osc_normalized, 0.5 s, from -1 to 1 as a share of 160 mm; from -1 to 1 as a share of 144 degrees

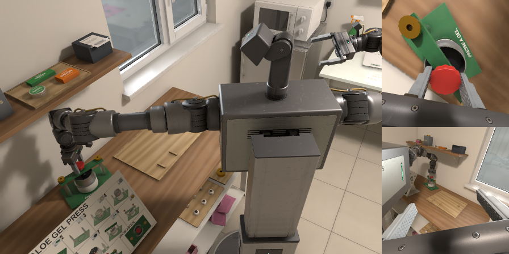R 374 -234 556, -4 99 -15, 92 10 38, 110. L 162 821 148, 0 0 -100, -100 6 0, 49. Base. Camera -723 218 1156, 74 6 -66, 2 -100 -7

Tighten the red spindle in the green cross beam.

[0.000, 0.000, 0.000, 0.000, 0.000, 0.000, -1.00, -0.003, -0.005, -0.004, -0.003, 0.000, -0.445, 0.21, 0.000, 0.000, 0.000]
